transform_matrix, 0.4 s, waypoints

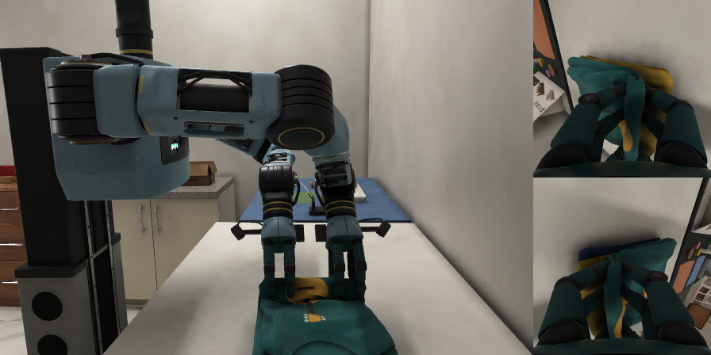R 436 -84 854, 2 -60 -80, 2 -80 60, 5, tips 19 -20 129, 19 1 131, -19 -3 129, -19 -24 130. L 312 -89 856, 2 -60 -80, -1 80 -60, 5, tips 18 25 129, 19 4 129, -19 4 129, -19 25 130. Base. Camera 320 -741 1173, -4 99 -17, 100 4 -3
right matrix: 1.000 0.022 0.017 0.436 0.028 -0.798 -0.602 -0.084 0.000 0.603 -0.798 0.854; gripper: 0.005; thumb: 0.019 -0.020 0.129; index: 0.019 0.001 0.131; middle: -0.019 -0.003 0.129; ring: -0.019 -0.024 0.130
left matrix: -1.000 -0.013 0.015 0.312 -0.019 0.799 -0.601 -0.089 -0.004 -0.601 -0.799 0.856; gripper: 0.005; thumb: 0.018 0.025 0.129; index: 0.019 0.004 0.129; middle: -0.019 0.004 0.129; ring: -0.019 0.025 0.130
base: 0.000 0.000 0.000

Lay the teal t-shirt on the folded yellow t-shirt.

right matrix: 1.000 0.019 0.007 0.436 0.019 -0.802 -0.597 -0.083 -0.006 0.597 -0.802 0.854; gripper: 0.009; thumb: 0.019 -0.024 0.130; index: 0.019 0.016 0.129; middle: -0.019 0.016 0.129; ring: -0.019 -0.022 0.129
left matrix: -1.000 -0.016 0.010 0.311 -0.018 0.804 -0.595 -0.088 0.001 -0.595 -0.804 0.856; gripper: 0.012; thumb: 0.019 0.025 0.130; index: 0.019 -0.016 0.129; middle: -0.019 -0.016 0.129; ring: -0.019 0.022 0.129
